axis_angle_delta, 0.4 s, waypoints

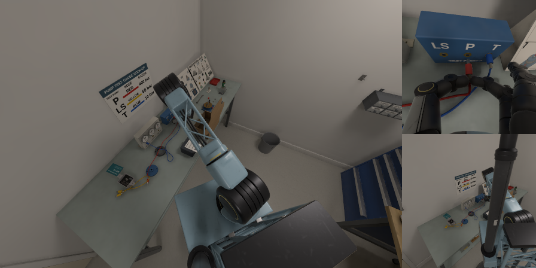R 927 58 46, 63 29 -72, 54 -83 13, 1, tips 0 -12 158, 30 94 177, 0 12 161, -30 94 177. Base. Camera 9 175 988, 56 -23 -80, -38 -93 0

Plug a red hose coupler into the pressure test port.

position: 1.1 0.9 0.0; rotation: -0.60 0.16 0.79 0.3; gripper: 0.0; thumb: 0.0 0.5 -0.3; index: 0.0 0.0 0.0; middle: 0.0 -1.0 -0.5; ring: 0.0 0.0 0.0
base: 0.0 0.0 0.0
